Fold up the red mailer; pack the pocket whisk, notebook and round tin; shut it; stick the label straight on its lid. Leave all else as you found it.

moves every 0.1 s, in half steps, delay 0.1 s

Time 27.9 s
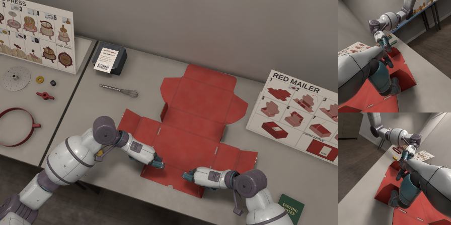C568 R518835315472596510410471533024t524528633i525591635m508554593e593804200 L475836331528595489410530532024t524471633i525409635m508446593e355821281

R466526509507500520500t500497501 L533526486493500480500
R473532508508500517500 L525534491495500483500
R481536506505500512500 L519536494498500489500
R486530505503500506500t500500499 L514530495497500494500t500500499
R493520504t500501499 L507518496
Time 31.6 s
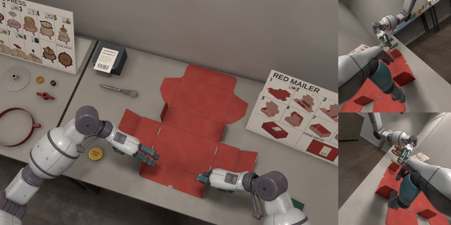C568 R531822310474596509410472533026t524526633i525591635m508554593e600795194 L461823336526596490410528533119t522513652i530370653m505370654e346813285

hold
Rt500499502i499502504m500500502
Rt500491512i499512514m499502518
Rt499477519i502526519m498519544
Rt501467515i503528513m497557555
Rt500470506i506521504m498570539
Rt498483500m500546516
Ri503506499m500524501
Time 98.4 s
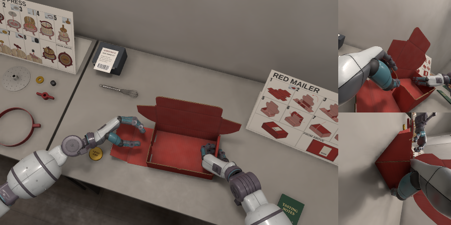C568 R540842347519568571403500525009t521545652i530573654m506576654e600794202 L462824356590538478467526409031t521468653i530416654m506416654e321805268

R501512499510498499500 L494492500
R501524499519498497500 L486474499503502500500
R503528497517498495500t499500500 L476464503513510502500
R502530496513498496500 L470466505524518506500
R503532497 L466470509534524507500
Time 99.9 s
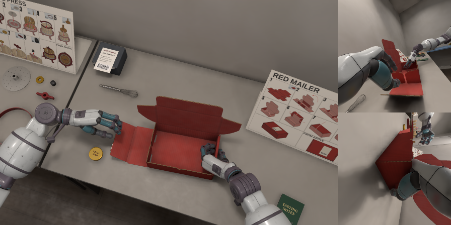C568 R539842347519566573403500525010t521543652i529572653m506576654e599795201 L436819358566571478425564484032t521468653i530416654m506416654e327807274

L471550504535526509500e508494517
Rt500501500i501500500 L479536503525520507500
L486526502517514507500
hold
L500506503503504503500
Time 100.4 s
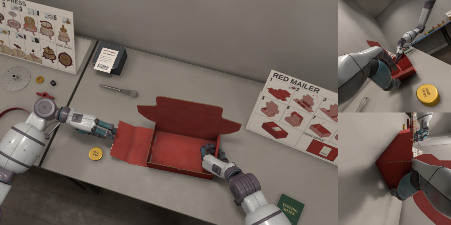C568 R539842347519566573403500525010t522543652i530572653m506576654e599795201 L429830359558580486422560517032t521468653i530416654m506416654e329806277

hold
L503502503
hold
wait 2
L504502504
hold
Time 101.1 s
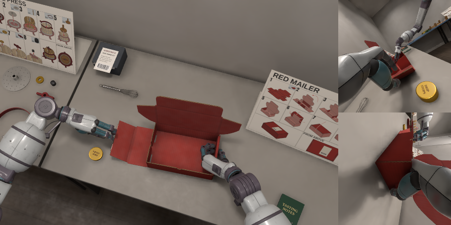C568 R539842347519566573403500525010t522544652i530572653m506576654e599795201 L428830359557581486421559519032t521468653i530416654m506416654e329805278

hold
hold
Le494494500
Le481474506
Le471458513
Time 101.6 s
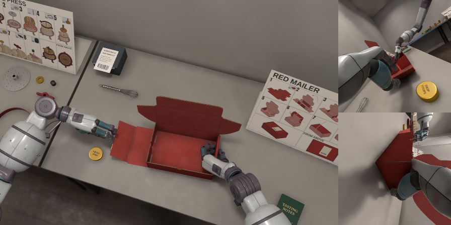C568 R539842347519566573403500525010t522544652i530572653m506576654e599795201 L429830359557581486421559519032t521468653i530416654m506416654e329805278

Le468450515
Le469450517
Le472452514
Le478460512
Rt499501500 L501500504500498500500
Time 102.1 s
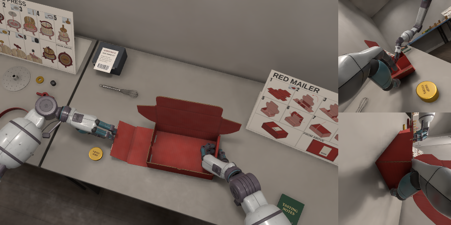C568 R539842347519566573403500525010t522544652i530572653m506576654e599795201 L429830359557581486421559520032t521468653i530416654m506416654e322793282

hold
L501502501
hold
hold
L516512491500498500500
L528522480500496500500t500496500i500501500m500501500
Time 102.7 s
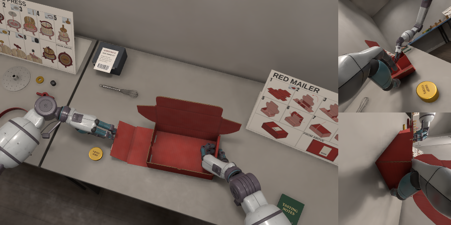C568 R539842347519566573403500525010t521544653i530572653m506576654e599795201 L429830359557581487421559519032t521468653i530416654m506416654e320790283

L532526479499496501500t500499500i500500501
Ri499500500 L532524488t500496500i500503500m500504500
L532528493500498503500t500496500i500504500m500504500e510510502
Rt501500500 L530528495t500495500i500507500m500505500e510508505
L521514497501500504500t500493500i500508500m500504500
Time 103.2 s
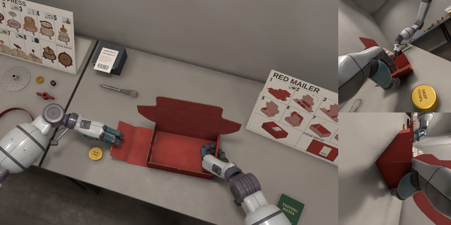C568 R539842347519566573403500525010t521544653i529573653m506576654e599795201 L436836355556582488420558517025t522464653i530419654m506419654e321793281

Ri501500500 L513504499501500504500t500497500i500505500m500504500
L505496503501500504500t500497500i500506500m500504500
L506500500501500504500t500497500i500505500m500504500
L507498502501500504500i500505500m500504500
L507498502500500506500t500496500i500506500m500504500
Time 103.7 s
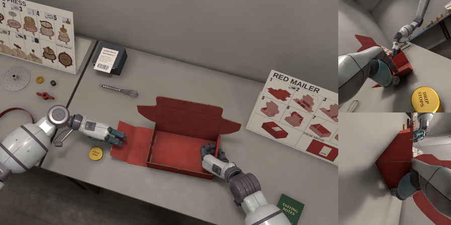C568 R539842347519566573403500525010t522543653i530573653m506576654e599795201 L439838354554584489418555517011t522458653i530428655m506426654e322793283

L507498502500500506500t500496500i500506500m500504500
L508496500501500507500t500496500m500504500
L523482498503500519500t500501500i500502499m500505500
Rt500501499 L539468495505500530500m500505500
L547462493508500536500t500490497i499507498m500501499
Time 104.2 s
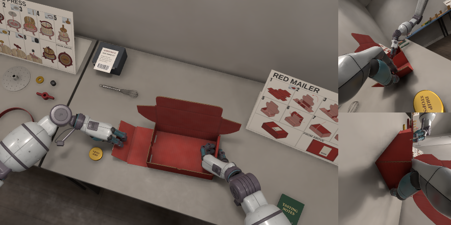C568 R539842347519566573403500525010t522543653i530573653m506576654e599795201 L441836354546588490414547518002t522456654i530434655m506432654e322790285

L546466491508500539500t502478493i499514495m500503497
L544468492508500539500t503469488i499520492m500506496
L546470494507500537500i499520491
L547472493507500537500i500521491m501507497
L550474493508500539500i503521491
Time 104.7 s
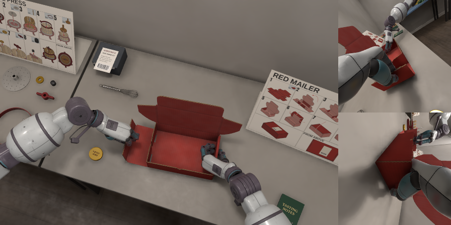C568 R539842347518566573403500525010t522543652i530573653m506576654e600795201 L451827351514599497403514520000t520453653i526436655m505435653e328780298

L554476492507500537500
L556476490507502534500e576482561
Rt499501500 L557478492505502533500e579482558
L559482490504500529500
L557488489504500523500
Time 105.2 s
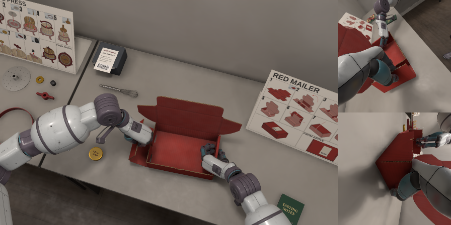C568 R539842347519566573403500525010t522543652i530573653m506576654e599795201 L462820349481598504404480520000t521453653i528436655m507435653e347776314

Rt500501500 L556490490503502519500
L554494492502502514500
L551498491501502513500
L533502495
L514506498
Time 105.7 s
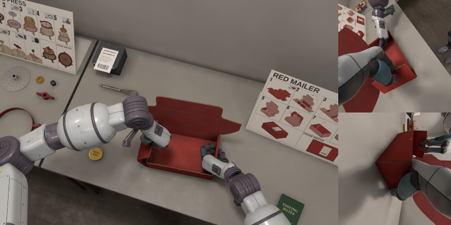C568 R539842347519566573403500525010t521543652i530573653m506576654e599795201 L475816347464593508409463518000t521453653i528436655m506435654e366774323

hold
Lt503479492i500516493m500505497
L494506503496500493500t501493498i500506498m500502499
L486506505495500486500t500501500i501500500m500499500
L478506506495502483500i501499500
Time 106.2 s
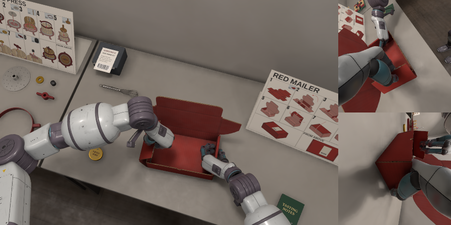C568 R539842347519566573403500525010t521543652i530573653m506576654e599795201 L476816346464593508409463518000t520454653i527436655m506434654e366774323

L477506507494502484500i500501500
L477502507495500486500i500500499
Rt501501500 L478500506495500483500t501500500i500499500m500499500
L475488509494500476500t501504499i500494499m500495500
L470476511492500467500t501501499i500495499m500498500
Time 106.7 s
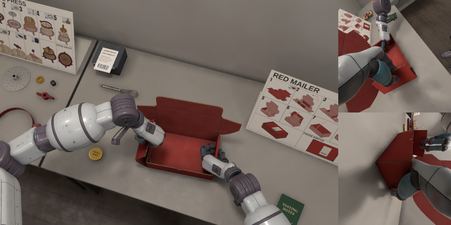C568 R539842347519566573403500525010t521544652i530573653m506576654e599795201 L470816347477597505405477520002t520456653i528434655m506433654e355776318

L457466515491500457500t500504499i500494499m500496500e415500450
L445468517488500451500t500503500i501495500m500497500e405502440
L430482520490500453500t500505501i501494501m500493501e405506430
Rt500501500 L415502522491500454500e411510422
L402512526491500454500t500505500i501494500m499493500e414510416
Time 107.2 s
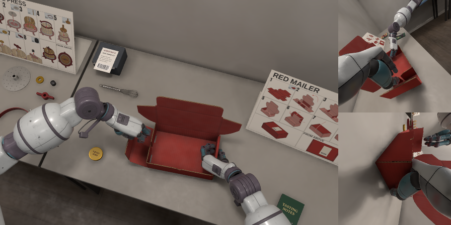C568 R539842347519566573403500525010t522544652i530573653m506576654e599795201 L459808350515599497403515520015t521461653i529425654m506426654e333777304

L397520526490500456500t500502500i501498500m499498500
L402534523490500456500t500504500i500496500m500496500
L420546521491500457500i500498500
L441566515489500458500t501506500i500495500m500494500
L464582511491500460500t501502500i500498500m500498500e518572460
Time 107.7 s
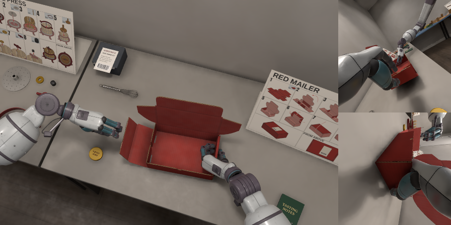C568 R539842347519566573403500525010t522544653i530573653m506576654e599795201 L435813355553584490418554518027t521467653i530419655m506419654e316782284

L480588507492500464500t500504500i500496500m500496500e533574471
L491580505493500471500t500502500i500498500m500498500
L497560503495502480500t500504500i500496500m500496500
L500540500496502487500t500502500i500497500e530544489
L503518503t500501500e517526492
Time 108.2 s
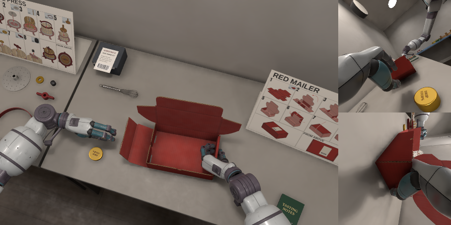C568 R539842347519566573403500525010t522544653i530573653m506576654e599795201 L430831357575564485438577513037t521472653i530414655m506414654e324800277

L504510502t500499500
hold
Rt500500499
L504504502t500501500
L513504499t500501500
L523506496i500499500m500499500
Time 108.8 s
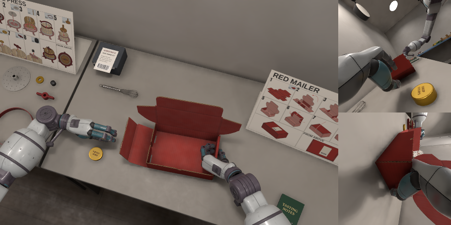C568 R539842347519566573403500525010t522543652i530573653m506576654e599795201 L430833357577562484440579513039t521472653i530412655m506412655e326803276

L534508493
L546510491t500501500i500498500m500498500
L557510489500498500500e517514501
Rt499501500 L564510488t500502500e518516502
L567506488499498499500t500503500i500498500m500498500e522518504
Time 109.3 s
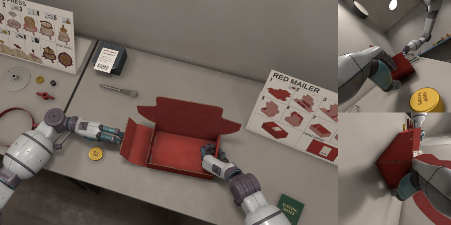C568 R539842347519566573403500525010t522543652i530573653m506576654e599795201 L440834354577562484440579513042t521473653i530410655m506410655e329806276

Rt500501501 L564502488t500502500i500499500
L559494490500500497500t500504500i500496500m500495500
L554490492499500496500t500501500i500498500m500499500
L548480494498500491500t500504500i500494500m500496500
L541472495498500489500t500502500i500497500m500499500e520514501
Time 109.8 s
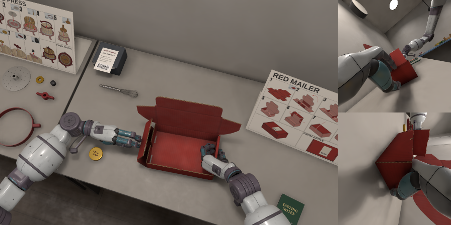C568 R539842347519566573403500525010t521543653i530573653m506576654e599795201 L456833350579560484441580512049t521477653i530408655m506407655e336811277

L543474494499500490500t500505500i500492500m500496500e518512502
Rt500501499 L546482494t501501500i500495500m500499500e518510505
L548496494501498504500t501502500i500494500m500498500e514502512
L544502495502498514500t501500500i500497500m500500499
Rt501503499 L549512491503500524500m500499500
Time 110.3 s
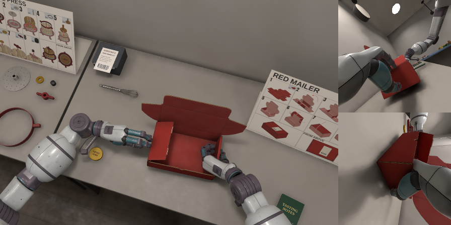C568 R540843347518565574403500524011t521542653i530571653m506576654e600794200 L466827349582555484446583511055t521480653i530405654m506405654e340814279

L549518491505500533500t500499500i500496501m500498501
Rt502509498 L547518493508500536500i500493502m500496503
Rt502513497 L541518492509498534500i500491503m500496504
Rt502516497 L536518498518496535500i500489504m500499500
Rt503518496 L528520502526496535500t500493500i500489505m500502499e487448539
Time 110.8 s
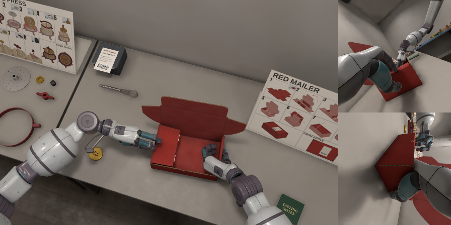C568 R541843347518564575403500524020t520534654i530572653m506576654e600794200 L473828347566574487427567515044t522480653i530425650m506405655e338805287

Rt503520496 L525526504529494533500t501482497i500495503m500505498e488452535
Rt503521495 L522534510530492530500t501478496i499496503m500507498e493462528
Rt504523494 L518540514527492527500t502475493i499500502m500509498e496472522
Rt504524494 L513544521527492524500t502482495i499500503
Rt504525493 L508548527527492521500
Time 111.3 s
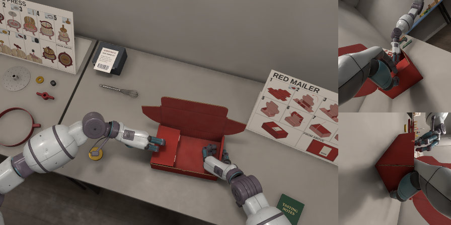C568 R541843346519564574403501525018t520535654i530572653m506576654e600794200 L476827347545589509413542526014t523457649i530432647m506413652e334791296

Rt505526493 L506552527529492520500t500499500i499495504
Rt505527492 L503556530529490520500t501494497i499498503m500502499
Rt505528491 L504558531527490518500t500496499i499498504m500501500
Rt506529491 Lt500499500i499496505m500499500
Rt506530490 L497558527510496508500t500501501i500494506
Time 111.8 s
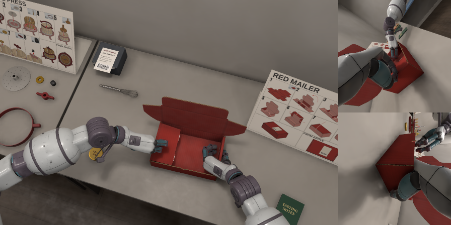C568 R542843346522564574404502527017t520537654i530572653m506576654e599796200 L477826349531590531407523528003t523449647i530434645m506418651e334787299

Rt506531489 Lt500502501i500492507m500498501
Rt506531489 Lt500504501i500491507m500498501
Rt504517496i500502502m500499501 L496556528t500506502i500489507m500497501
R491524505t502509498i500503501m500501500 L499548525503500503500t500509503i500487508m500497501
R497524505t502513497i500497499m500498499 L500540521501502501500t500509503i500488507m500497501
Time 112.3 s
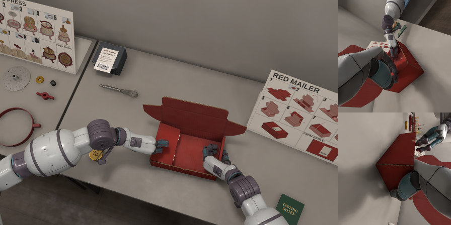C568 R542843346523564573404502528016t520538654i530573654m506576654e598797200 L477826349530589534406521528009t523454648i530434645m506414653e334786299

R503522506t503525492i500489495m500495497 L503530516501504501500t499507502m500499501
R505522506t504531490i500486495m500493497 L505522512503504500500t499508502i500483509m500501501
R508522506t505538485i499485494m501492497 L508512506501504499500t499508502i500483508m500502501
R507522505t505539483i499488494m501493497 L510506502501504499500i500483507
R501522501m500496498 L511506501i500479507
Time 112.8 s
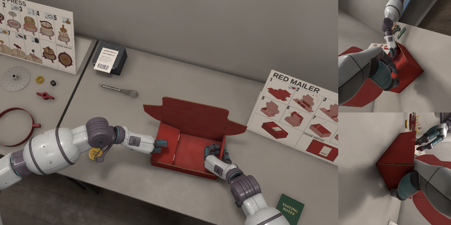C568 R543842347524564573404503529005t521541653i530565651m506569651e599796199 L477825349533589532408523532024t522466652i530431648m506413654e333786299

Ri500487494 Li500482505
Li500490502
hold
Li501499500
Li501502500
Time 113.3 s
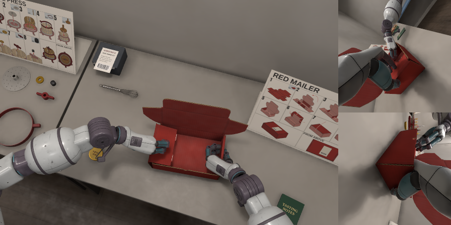C568 R544843347521564574404501527003t521544652i529567651m506569651e600794199 L478825349534588532409523533039t522470653i530407656m506414655e334787299

Li500504500
Li500505500
L501508501i500506499
Li500506499
L501508504
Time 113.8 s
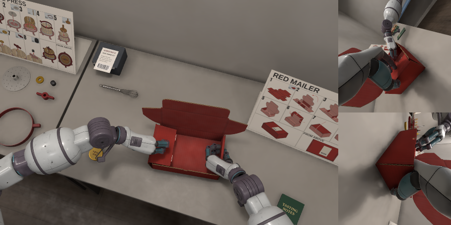C568 R544843347521564574404501526003t521544652i529567651m506569651e600794199 L478825349534588533409523533038t522470653i530410656m506414655e334787299

R500522500 Li500505499
Lt499499500i500505499
hold
L503508500495500494500t499502500i500502499m500498500
L504512499487502485500
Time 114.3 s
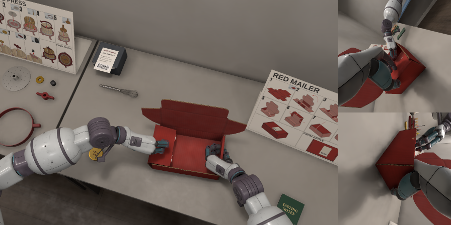C568 R544843347521564574404501527003t521544652i529567651m506569651e600794199 L478826349534588532409523533036t521470653i530414655m506414655e334787299

L506516500483502481500t500503500i500498499m500497500
L508516500483500481500t500502500
L510518502487500485500t501502500i500496500e505520488
L511516503490500492500
L511516503495500497500i500498501
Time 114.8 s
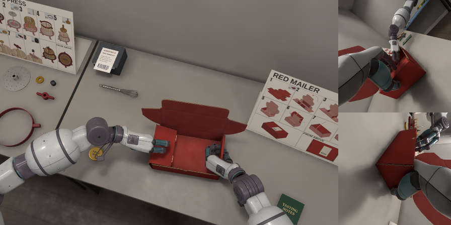C568 R544843347521564574404501526003t521544652i529567651m506569651e600794199 L480829348547586520414541530043t521475653i530412654m506411655e334792295

L510516502496500501500i500498501
L510514505497498503500t500496499i500500501m500501499
L508510506500498506500t500492499i500503499m500502499
L508512506502498509500
L508510506508496512500t500495500i500504499
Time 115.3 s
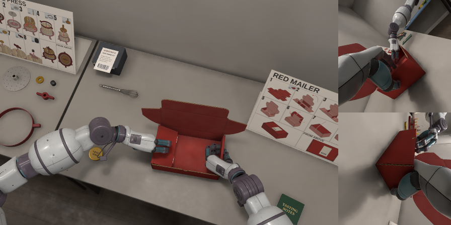C568 R544843347521564574404501527003t521544652i529567651m506569651e600794199 L481831348545587519412540528040t522472653i530410654m506412654e336793296

L507510507512494513500
L507508510513494515500
L505510509513494518500i500503500m500501500
L505508509516492518500t500497499m500502500
L504508510512494513500
